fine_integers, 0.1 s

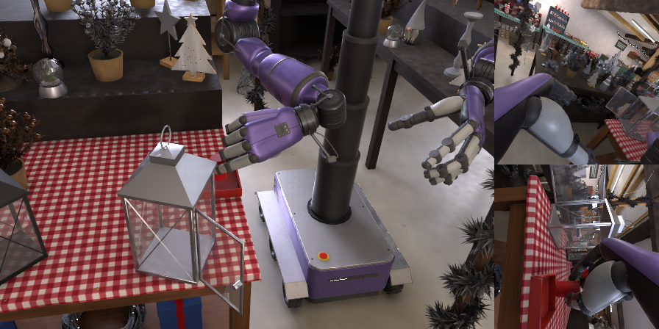R 412 -541 105, -42 -69 -59, 70 -66 28, 6, tips 26 53 218, 39 113 222, 10 58 152, -18 66 103, -38 66 96. L 558 -59 217, -1 -88 -47, -100 2 0, 168, tips 26 18 216, 37 -182 218, 7 -183 219, -22 -184 213, -49 -181 180. Camera 1422 -672 819, -80 16 -58, 18 98 2
41232,-54072,10514,22493,7839,-9392,603,2633,5319,21841,3908,11277,22161,1026,5808,15151,-1751,6599,10259,-3753,6573,9559,55780,-5948,21716,15394,-15695,9330,16800,2624,1848,21620,3685,-18234,21832,696,-18292,21926,-2192,-18393,21276,-4911,-18078,18000

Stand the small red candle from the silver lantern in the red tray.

40712,-54736,8859,22479,7775,-9481,0,2701,5794,21751,3847,10928,22019,1029,5800,15153,-1785,6595,10269,-3653,6511,9621,55786,-5947,21729,15387,-15704,9340,16800,2621,1846,21621,3687,-18232,21832,695,-18291,21926,-2195,-18392,21276,-4912,-18076,18001
